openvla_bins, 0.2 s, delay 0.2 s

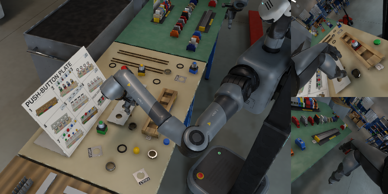R 511 -461 1650, 0 71 71, 12 -70 70, 96, tips 17 -13 122, 29 106 123, 6 107 125, -18 107 121. L -60 44 1199, 1 70 71, -48 63 -61, 48, tips 17 -14 124, 26 -79 125, 6 -79 125, -13 -40 66. Base. Camera 991, 0 -71 -71

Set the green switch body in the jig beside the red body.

128 128 128 128 128 128 255 128 128 128 128 128 128 128 128 128 128 128 128 92 139 123 129 124 124 127 128 128 128 128 128 128 128 128 128 128 128 128 128 128 128
